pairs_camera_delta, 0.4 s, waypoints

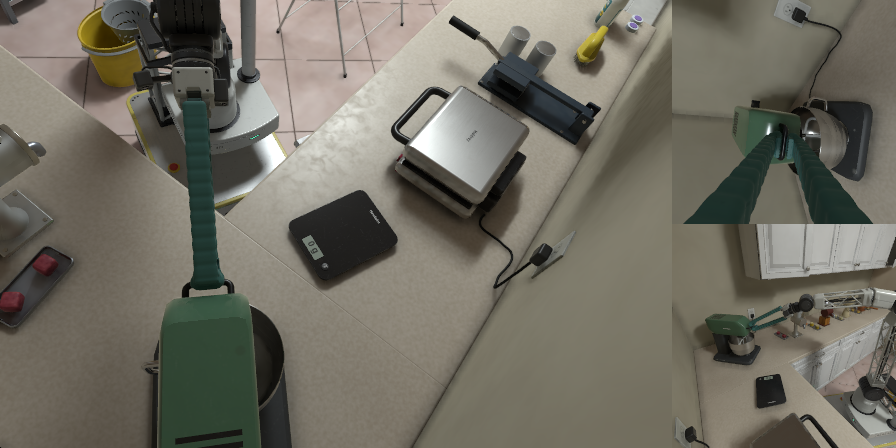R -199 75 745, 7 100 0, -21 2 98, 8. Camera 1010, 15 -47 -87

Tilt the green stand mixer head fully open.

position x=+3 y=+5 z=-11 rotation rx=+0.3 ry=+1.0 rz=+0.2 grip=-8
